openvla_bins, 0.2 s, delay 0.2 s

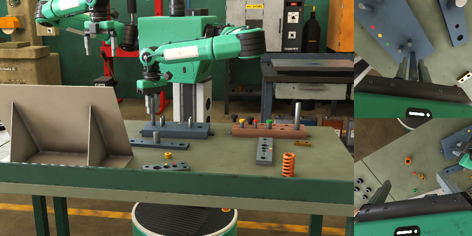R -298 -257 1560, 2 96 27, 91 10 -41, 110. L -93 -30 1540, 2 97 26, -82 16 -55, 25. Base. Camera 474, -2 -96 -27

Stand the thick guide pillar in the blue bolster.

128 128 128 128 128 128 255 127 108 123 128 128 128 57 128 128 128
